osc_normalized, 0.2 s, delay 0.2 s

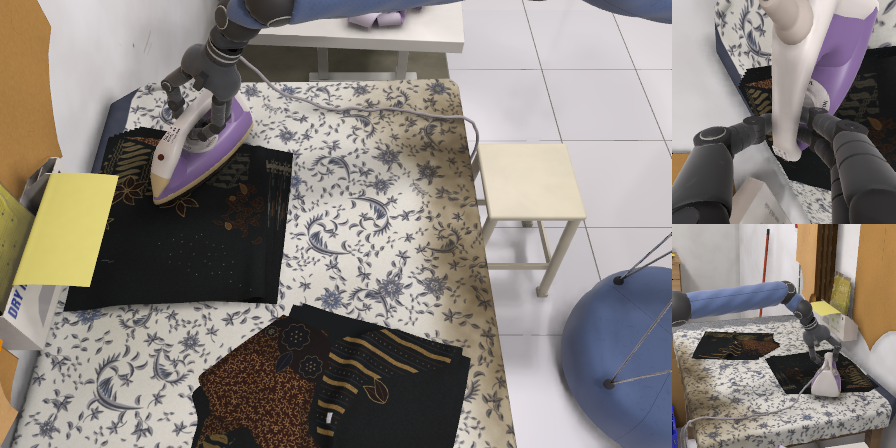R 1238 -203 127, 50 2 -86, -79 42 -45, 20, tips 0 -22 175, 15 17 177, -15 25 177. Camera 946 571 945, 0 -54 -84, -100 0 0

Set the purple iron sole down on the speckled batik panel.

[0.000, 0.001, 0.000, 0.000, 0.000, 0.000, 0.93, 0.000, 0.000, 0.000, 0.000, 0.000, 0.000, 0.000, -0.006, -0.005]
